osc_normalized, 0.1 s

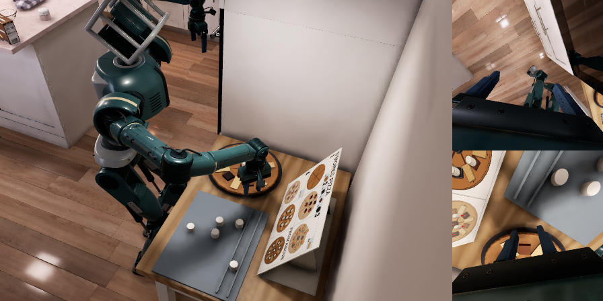R 510 -259 81, 0 0 -100, -89 -46 0, 39. L 221 444 264, 1 0 -100, 52 -85 0, 110. Base. Camera 459 -1181 1176, -4 71 -70, 100 8 3

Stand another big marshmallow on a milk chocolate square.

[-0.050, -0.147, -0.013, 0.000, 0.000, 0.000, 0.29, 0.000, 0.000, 0.000, 0.000, 0.000, 0.000, -1.00, 0.000, 0.000, 0.000]
